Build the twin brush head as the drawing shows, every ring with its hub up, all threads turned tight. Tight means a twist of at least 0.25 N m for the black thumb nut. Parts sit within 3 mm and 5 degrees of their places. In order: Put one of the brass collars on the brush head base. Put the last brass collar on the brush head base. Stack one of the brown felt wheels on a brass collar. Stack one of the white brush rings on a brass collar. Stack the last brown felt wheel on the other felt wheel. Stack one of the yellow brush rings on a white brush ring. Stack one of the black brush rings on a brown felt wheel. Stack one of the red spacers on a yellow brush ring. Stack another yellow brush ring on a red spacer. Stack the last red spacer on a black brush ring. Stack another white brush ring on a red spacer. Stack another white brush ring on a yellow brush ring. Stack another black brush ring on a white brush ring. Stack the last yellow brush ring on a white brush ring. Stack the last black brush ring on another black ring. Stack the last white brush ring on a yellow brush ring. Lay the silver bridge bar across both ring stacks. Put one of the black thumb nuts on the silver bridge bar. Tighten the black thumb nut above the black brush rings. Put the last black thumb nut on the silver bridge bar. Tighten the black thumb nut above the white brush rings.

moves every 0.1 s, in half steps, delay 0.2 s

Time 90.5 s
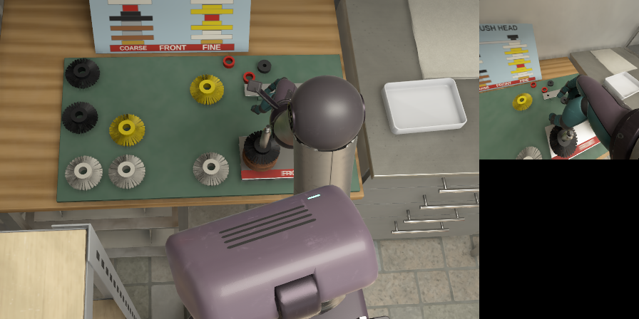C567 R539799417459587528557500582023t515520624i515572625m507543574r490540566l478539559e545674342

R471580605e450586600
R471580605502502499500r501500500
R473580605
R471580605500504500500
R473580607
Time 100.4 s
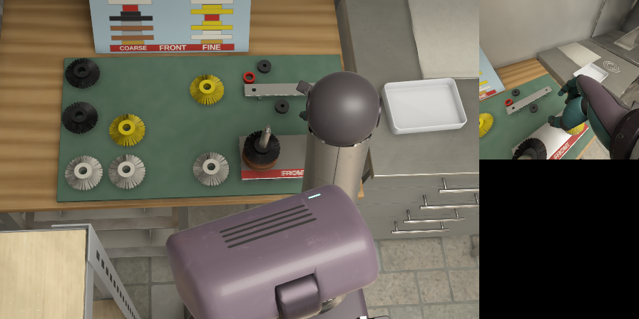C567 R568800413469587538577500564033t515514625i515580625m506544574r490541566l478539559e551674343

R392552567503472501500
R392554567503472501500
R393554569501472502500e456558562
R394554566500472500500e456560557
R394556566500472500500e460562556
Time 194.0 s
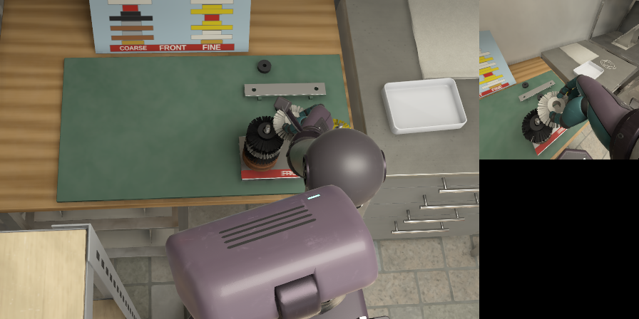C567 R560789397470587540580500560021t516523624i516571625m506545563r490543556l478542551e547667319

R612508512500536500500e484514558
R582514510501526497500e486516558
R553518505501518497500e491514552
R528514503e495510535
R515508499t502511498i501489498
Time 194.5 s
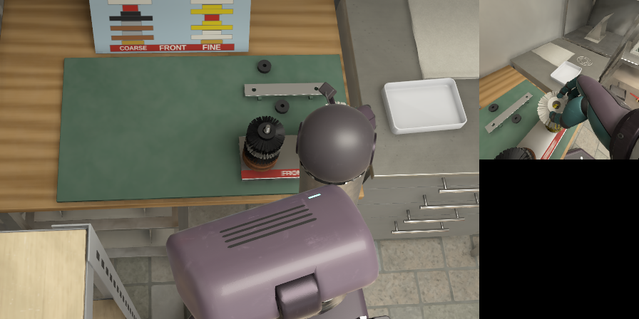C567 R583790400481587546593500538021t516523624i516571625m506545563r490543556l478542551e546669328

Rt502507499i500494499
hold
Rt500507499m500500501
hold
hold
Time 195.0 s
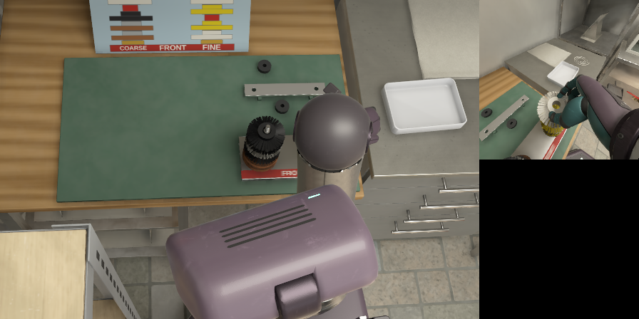C567 R586792401483587547594499535022t517522625i515571625m506545563r490543556l478542551e546671333

R502512499
R502524499
R502538499
R499546498
R499550498
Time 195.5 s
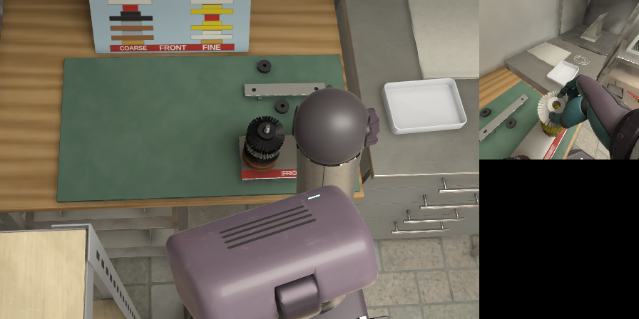C567 R586795401483587547594499535022t517522625i515571625m506545563r490543556l478542551e546672336

R499550498
R501544497
R501534497
R501520497
R501510497t500506499i501495499r500500501
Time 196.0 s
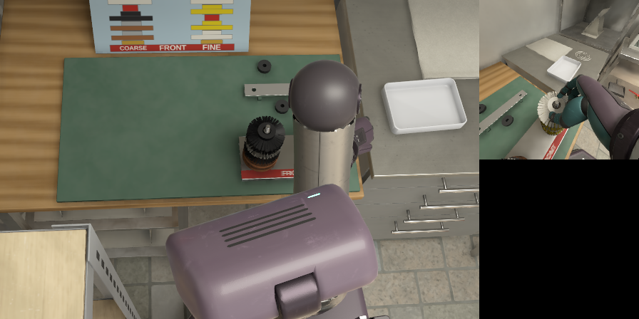C567 R586805401483587547594499535022t517522625i515571625m506545563r490543556l478542551e546678350

R501502497t500502500i500498500r500500501
Rt500499500i500501500r500500499
Rt500497500i500503500r500500499
Rt500495500i500505500
Rt499493500i500507500m500499505r500500503l500498504
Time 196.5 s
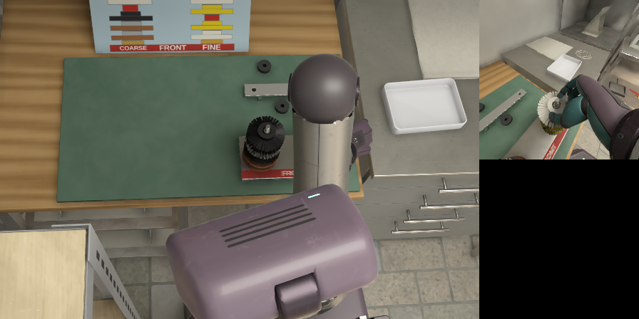C567 R586807401483587547594499535024t516521625i515573626m506545563r490543556l478542551e546680354

R501498497i500505500m500500506r500499504l500499503
Rt499497500m500500506r500498507l501498506
Rm500500506r500499504
Rr500500503l501499504
R501496497r500500502l500500502
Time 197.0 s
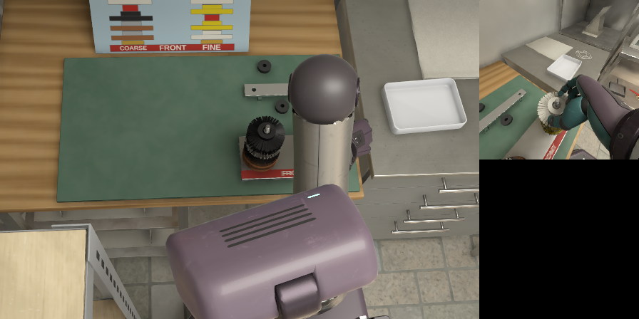C567 R586806401483587547594499535034t515514625i515580625m506544570r490541562l479539556e546680353

R501484497m500500501
R502468499r500500502l500500501
R499444503498498501500r500500502
R497430510496492499500t500501500i500499500
R488446525492480496500t500506499i501494499r500499500
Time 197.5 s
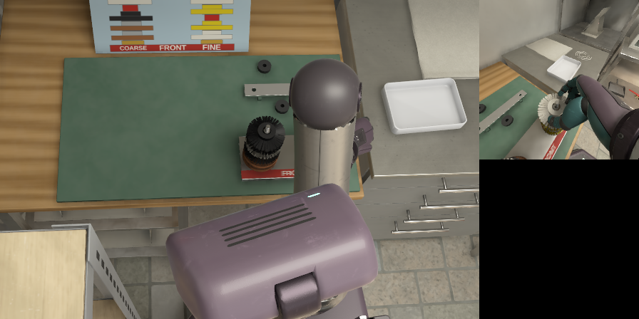C567 R586803401483587547594499535034t515513625i515580625m506544574r490541565l479539559e546678351

R483476542488468496500t500501500i500499500r500499500
R479508554485462493500t500507499i500494499m500500499r500500499l500500499
R476526559487458492500t500499500i500502500m500500501r500500501l501500500
R474536560486458490500m500500501l500500501
R474540558488458489500r500500501l500500501
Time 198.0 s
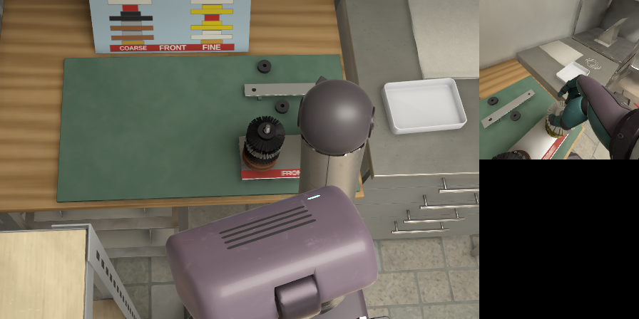C567 R583797408478590537586500551026t515518624i515575625m506544573r490540565l479539559e548673340

R474542558488458489500
R473542556488458489500
R473544556489458487500
R473544556489458487500
R471544557491456486500
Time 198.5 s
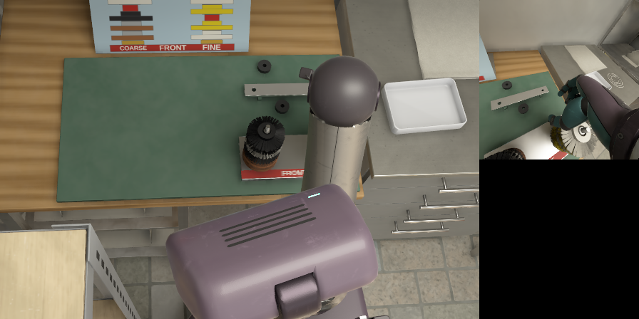C567 R577806420477595520566500575031t515516624i515578625m506544575r490540567l479539560e553678352

R471542557493456486500
R471544557493458486500
R471546557494458483500
R471548557494458483500
R470550555496458482500
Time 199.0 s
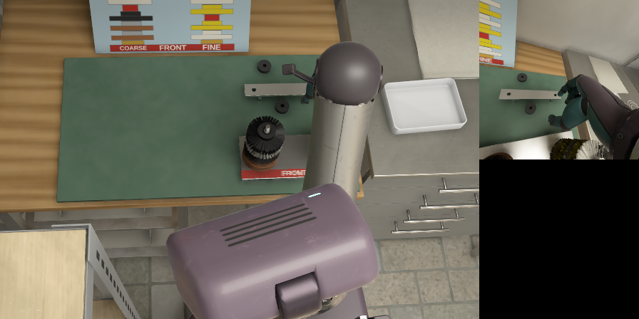C567 R571816432483598507539500592031t515516624i515578625m506544575r490540567l479539560e557686363

R470552555497458484500
R472556552499458484500
R474560547499462485500
R476560540500468487500e491562548
R484552527501478491500e488552538
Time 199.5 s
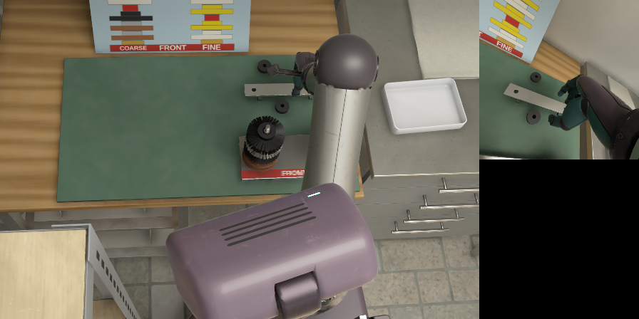C567 R565827444495600500509501600031t515516624i515578625m506544575r490540567l479539560e560697374

R489540517502486495500e486540528
R498526505
hold
R499504498
hold
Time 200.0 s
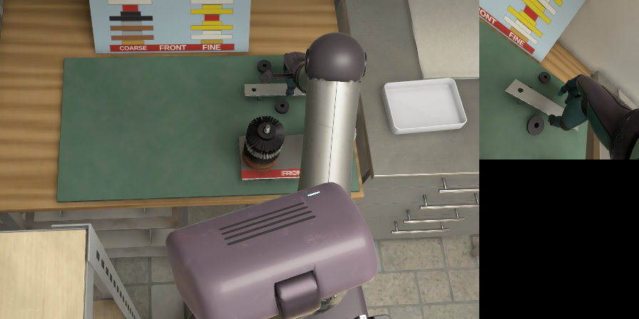C567 R562837449500600500495500600031t515516624i515578625m506544575r490540567l479539560e559707381

hold
hold
R501508497
R501520497
R499532498
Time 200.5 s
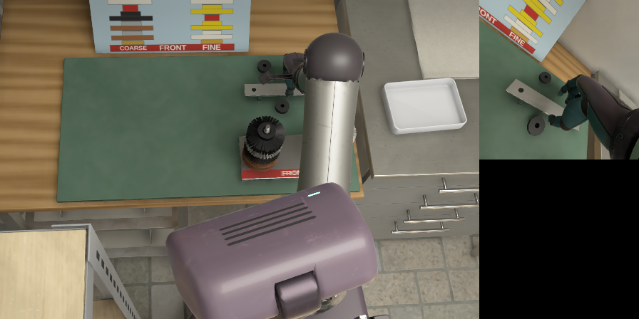C567 R562837449500600500495500600031t515516624i515578625m506544575r490540567l479539560e558707382

R499538498
R500534500500500500500
R499528498
R499518496
hold
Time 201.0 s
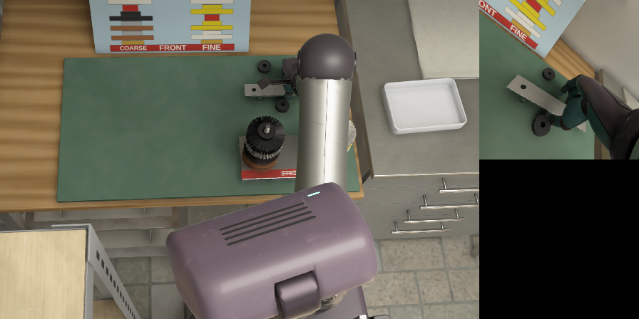C567 R562844450500600500495500600029t515518624i515578625m506544575r490540567l479539560e556712385

hold
Rt501495501
hold
hold
R502498499t500498500
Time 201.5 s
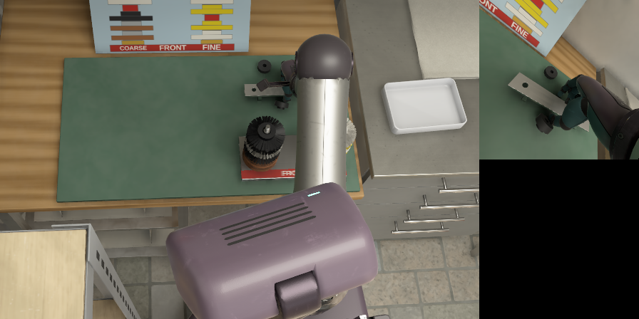C567 R562846449500600500495500600030t515516624i515578625m506544575r490540567l479539560e556714386

hold
Rt500512500i500489501
hold
Rt500512500i500488500
Rt500503499i500495499m500500499r500500499l500500499
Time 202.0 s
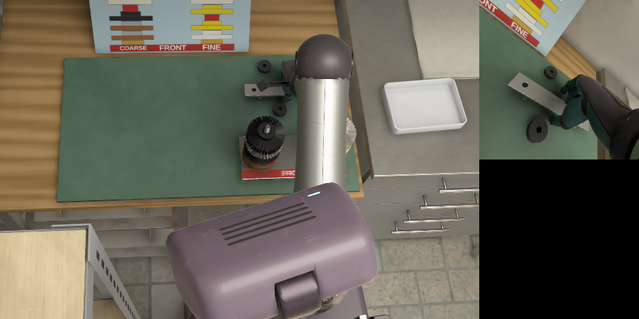C567 R562846449500600500495500600023t515520625i515573626m506544575r490540567l479539560e556714386

Rt501511497i502488496m500500497r500500497l500500498
Rt502518495i503481494l501500497
R501490497t502520494i503481494m500500497r500500497
R501476496t501521494i502480494m500500497r500500497l501501497
R501454491m500500497r500500497
R502430480m500500497r500500497l500500498
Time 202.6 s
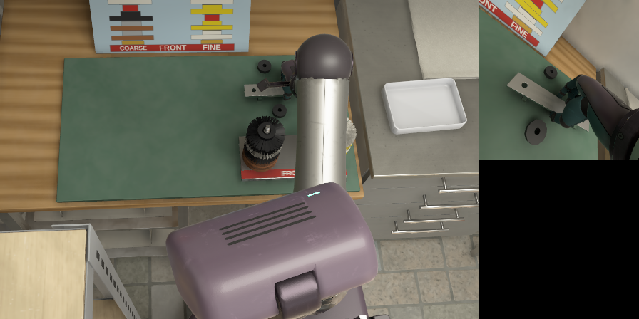C567 R562846449500600500495500600018t515523624i516569625m506544571r490540563l479539557e556714386

R503408465m500500497r500500497l500500498
R503394448
R504390431m500500497r499501497l500501498
R503394418
R505398409m500500497l500501498
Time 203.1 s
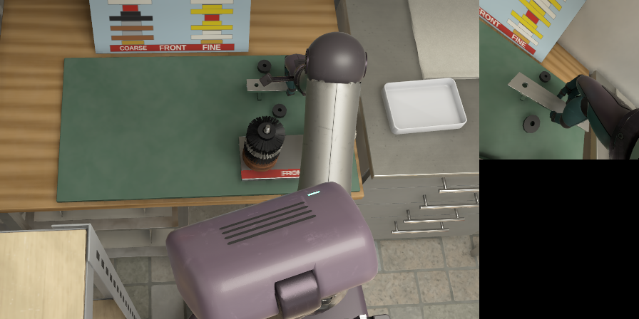C567 R562831445500600500495500600018t515524624i515569625m506544567r491540559l479540554e558701377

R507402404
R506406401m500501498r500502499l500501499
R507410398
R506420401
R506430409
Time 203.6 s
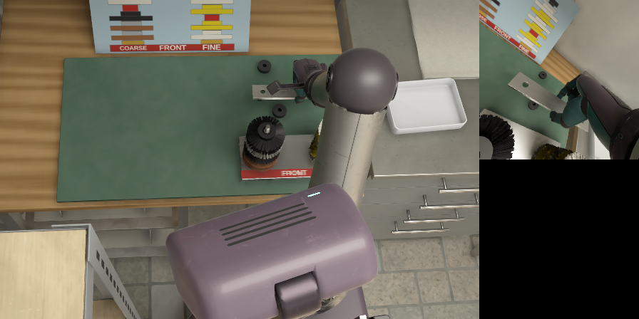C567 R563809426500600501495499600018t515524624i515569625m506544563r490541557l478541551e561681356

R505452424
R504476446
R501494466
R500502481
hold
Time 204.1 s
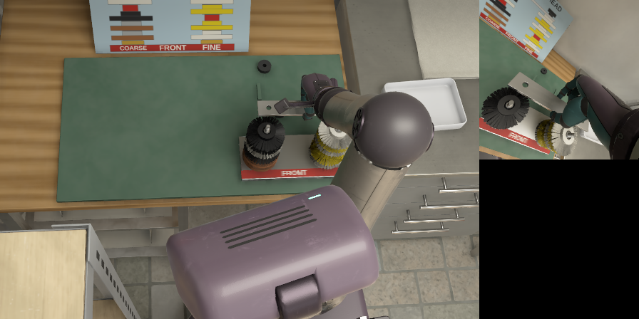C567 R564796409500600500495500600019t515524624i515569625m506545562r490543556l478542551e566671333

hold
hold
hold
R501498496
R500498494499498498500
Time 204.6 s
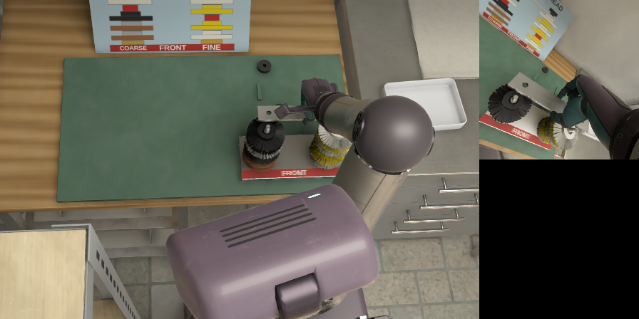C567 R564797407500600500495500600019t515524624i515569625m506545562r490543556l478542551e565670332

R501498489
R500500487501496496500
R501500485
R501500485501496496500
R501500485
